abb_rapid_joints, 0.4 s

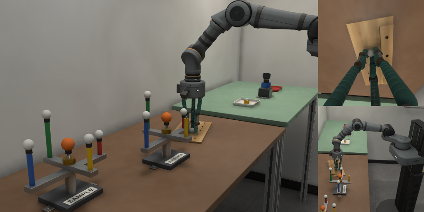R joints 47 -39 71 69 -11 47 34, 620 -177 828, 0 1 -100, 82 57 0, 22. Torso joints 845. Base. Camera 327 1143 1253, 30 -92 -24, -95 -31 0
MoveAbsJ [47.0,-38.7,71.5,68.9,-11.2,46.5,33.8], vmax, fine, tool0;
g_MoveTo 22.5;
Set_torso [844.5];
Set_base [0.0,0.0,0.0];

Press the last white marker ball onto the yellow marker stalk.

MoveAbsJ [44.9,-33.4,66.6,75.8,-1.7,46.0,23.0], vmax, fine, tool0;
g_MoveTo 0.0;
